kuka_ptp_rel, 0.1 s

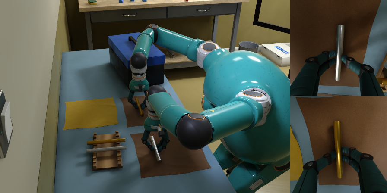R joints 113 75 -76 125 96 -85 -109, 432 -177 21, 0 0 -100, -100 -7 0, 10, tips 0 -14 145, 12 14 146, -12 14 146. L joints 124 70 -87 129 -82 79 89, 401 136 24, 0 0 -100, 100 6 0, 10, tips 0 15 145, 12 -13 147, -12 -13 147. Torso joints 337. Base. Camera 548 1032 788, -10 -86 -51, -99 12 0

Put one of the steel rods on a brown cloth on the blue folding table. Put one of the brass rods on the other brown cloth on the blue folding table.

R: PTP_REL {A1 -0.22, A2 -0.08, A3 -0.11, A4 -0.06, A5 -0.27, A6 0.17, A7 -0.03}
R: GRIP(0.0)
L: PTP_REL {A1 -0.16, A2 -0.08, A3 -0.08, A4 -0.02, A5 -0.21, A6 -0.10, A7 0.03}
L: GRIP(0.0)
